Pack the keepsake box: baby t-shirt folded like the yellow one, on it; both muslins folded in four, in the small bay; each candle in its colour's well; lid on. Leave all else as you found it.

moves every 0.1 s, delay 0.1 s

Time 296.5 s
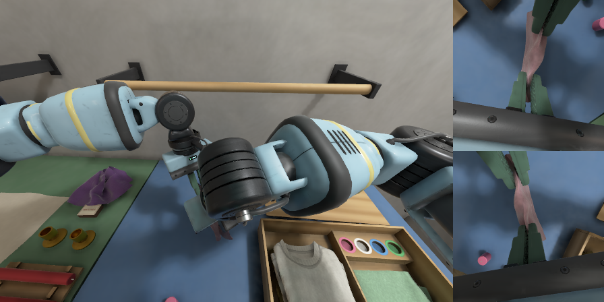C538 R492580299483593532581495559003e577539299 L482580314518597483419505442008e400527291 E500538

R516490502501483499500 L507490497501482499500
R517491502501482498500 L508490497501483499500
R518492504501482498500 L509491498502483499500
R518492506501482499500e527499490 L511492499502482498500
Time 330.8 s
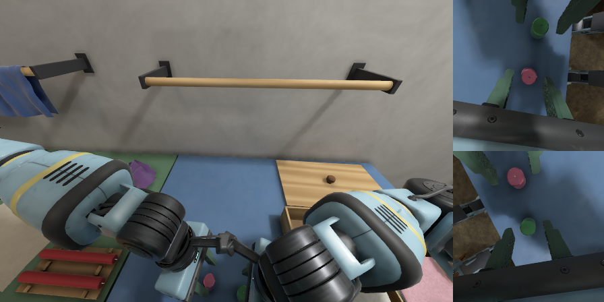C538 R507606270475597506526500597044e593563291 L487606275530595492474500403044e397531290 E500538

hold
R500502500 L500502500499500499500
R500505499 L500505500
R500508499 L499507500500500498500
R501508499 L499508500500500497500
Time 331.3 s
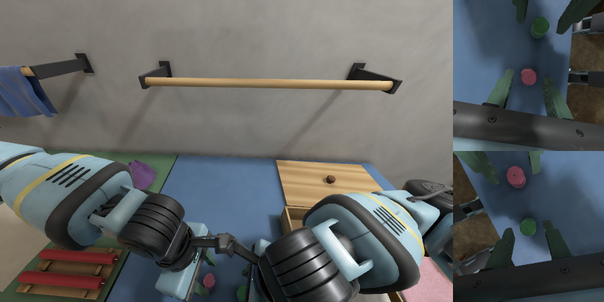C538 R507608270475597506526500597044e593565291 L487608275532595492474500403044e396533290 E500538

R501509499 L499509500499500497500
R500509499500500500497 L500509500499500497497
R499509499 L501509500499500497500
R499509500 L502509500
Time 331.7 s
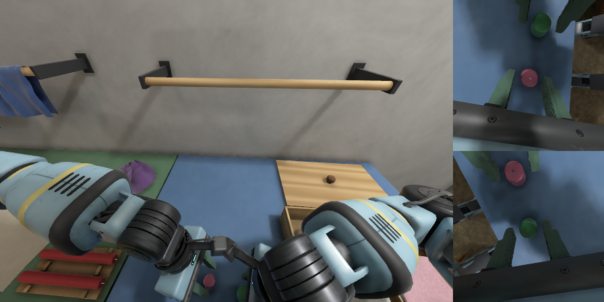C538 R507612269475597506526501596041e593567290 L487612275536593490474500403041e394538289 E500538

R499508500 L502508500500500499500
R500506500 L502506499500500499500
R499503500 L501503499500500499500
hold
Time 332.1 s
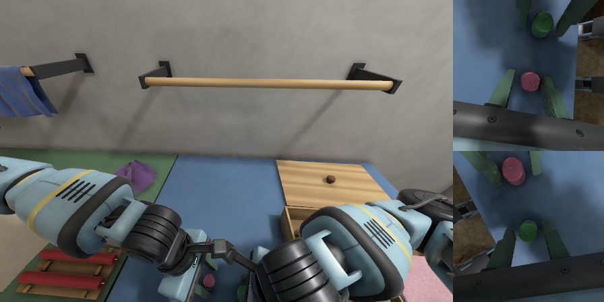C538 R507614269475597506526500597041e593569289 L488614275537592490474500403041e394540290 E500538

R500500500 L500500500
R501500500501500500496 L500500500500500500496
hold
R500500500500500500496
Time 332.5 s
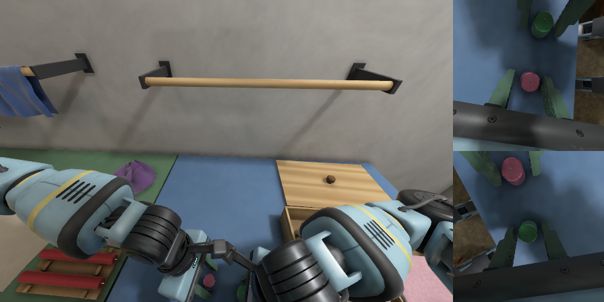C538 R507614269475596507526500597037e593569289 L488614275537592490474500403037e394540290 E500538

L500500500500500500496
R500500500500500500496
L500500500500500500496
R500500500500500500496
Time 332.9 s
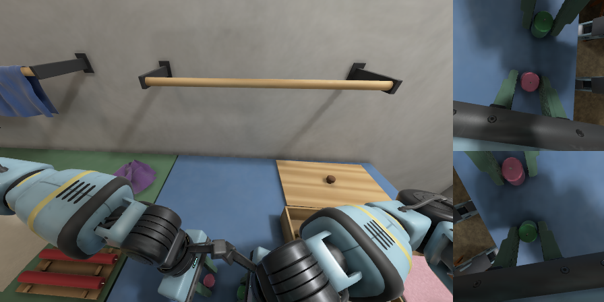C538 R507614269475597507526500597029e593569289 L488614275537592490474500403028e394540290 E500538

L500500500500500500496
R500500500500500500496
L500500500500500500496
R500500500500500500496
L500500500500500500496
hold
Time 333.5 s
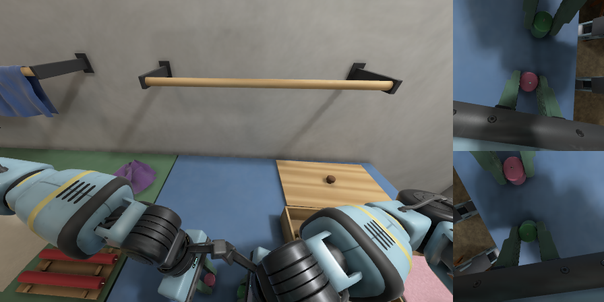C538 R507614270475597507526500597025e593569289 L488614275537592490474500403025e394540290 E500538

hold
R500495500 L499495501
R500489501e498489504 L499489501
R500485503 L498485501
R500483506500499500500 L498484502
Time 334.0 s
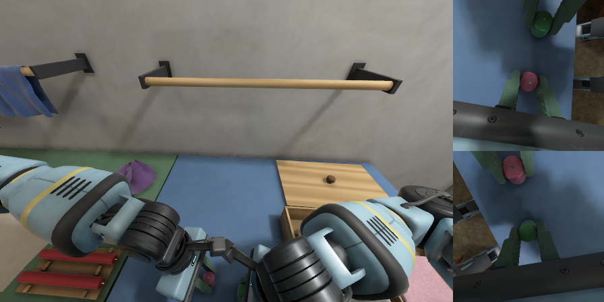C538 R507611270475597507526500597025e593567290 L488611275537592490474500403025e393539289 E500538

R501482509500497500500 L500482504500498500500
R502480513500495500500 L501481506500495500500e498485498
R504478519500492500500 L502479512500491500500e498485497
R506476527500488500500e508488497 L503476518500488499500e498485496
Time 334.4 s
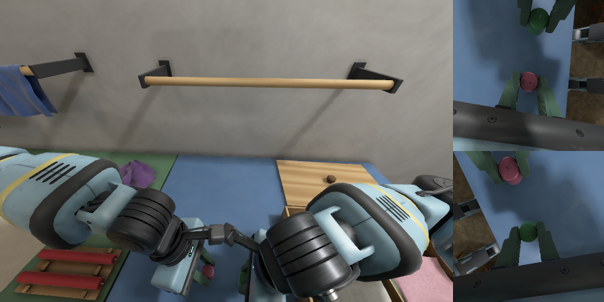C538 R508602276475597505519500598025e596559291 L488602278538592493481500402025e392532287 E500538

R508476536500486500500e516480495 L505475526500486499500e500485497
R511479542499485500500 L506478530499486500500e502488499
R512479545500485500500 L508480533500485500500e507487501
R514486543500485500500 L509487531500485500500
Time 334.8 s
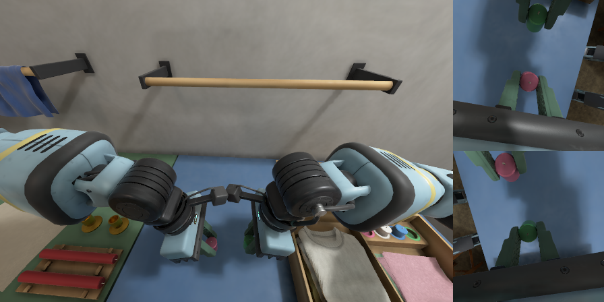C538 R512593293474597499497501600025e602552289 L490593290539592501503500400025e393526287 E500538

R516491541501485500500 L511491528500485500500
R518496538501486500500 L514495525500486500500
R521498534501486500500 L518498523501486500500
R524499532501487500500 L520498521501487500500
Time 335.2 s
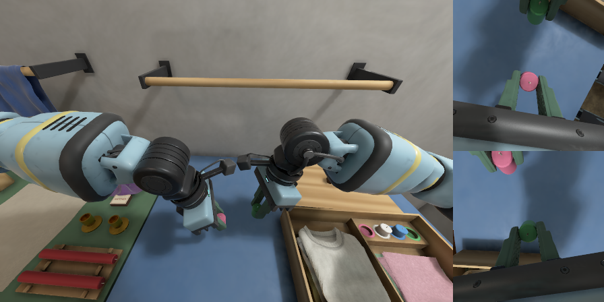C538 R519590309475597494476500597025e604551288 L496590302538592509524500403025e400524290 E500538

R526499531500487500500 L522498519500488500500
R527499529500488500500 L524498517500488499500e526493508
R526499526501489500500 L524500515500489499500
R525499523501490500500 L523499514501490500500
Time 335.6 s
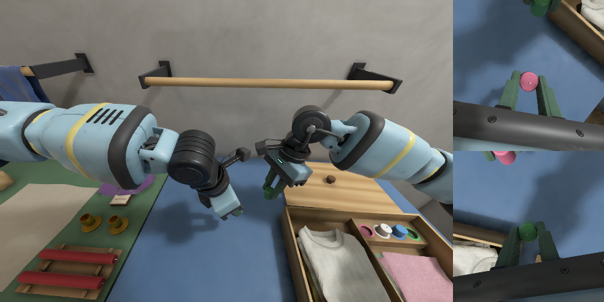C538 R529590321476596489461500592025e606551286 L505589308536592515539500408025e408523293 E500538

R524500520500491499500 L521500512500491500500
R520500517500493500500 L518499510500493500500
R512500510501496500500 L511500506500496500500
hold
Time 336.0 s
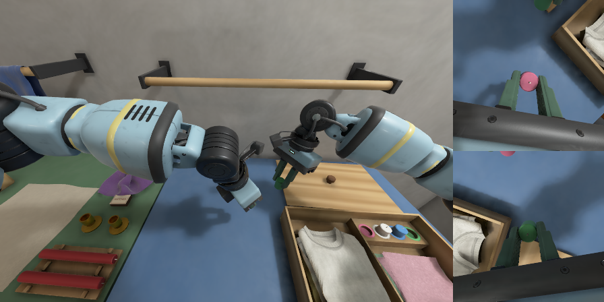C538 R538589329477596487450500587025e607551285 L514589313533592519550500413025e420522296 E500538

hold
hold
B500500499
B501499493
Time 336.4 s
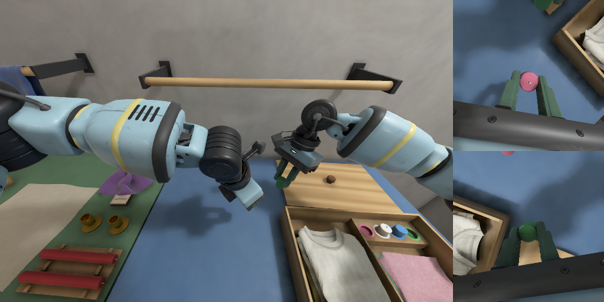C538 R539589329478597487450500587025e607551286 L514589313534592520550500414025e420522296 E500538

B503496481
B506493467
B508491454
B510489443
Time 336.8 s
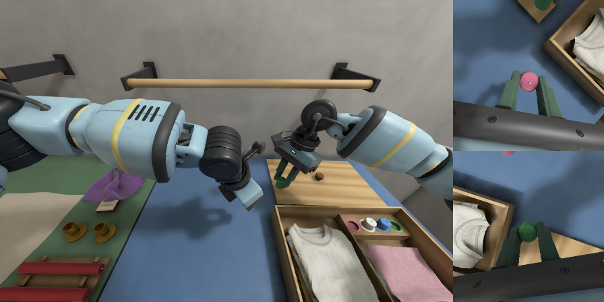C538 R539589329478597488450500587025e606551287 L514589313534592520550500413025e418522294 E500538

B511487434
B512485429
B512485426
R501500500499499500500 B512485425
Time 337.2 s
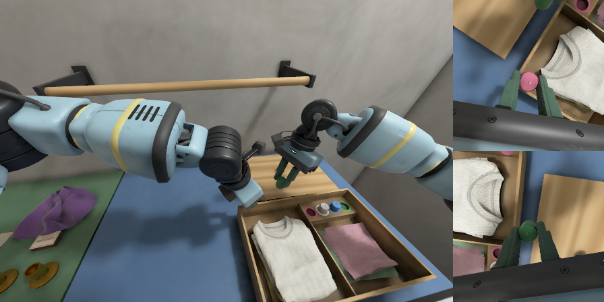C538 R539589329477597487450500587025e607550285 L514589313533592519550500413025e420522296 E500538

B511485427
B511486432
B510488440
B508490450
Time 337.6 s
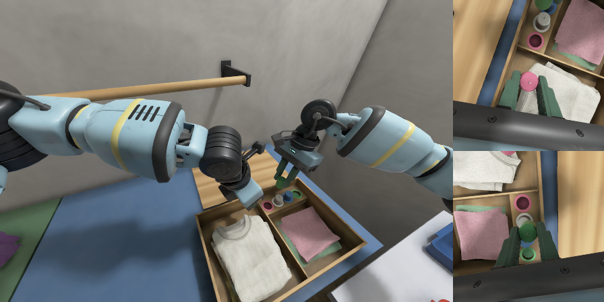C538 R539589329477596486449500586025e604551288 L514589313533592519550500414025e417522293 E500538

B506493461
B504495474
B502498488
hold
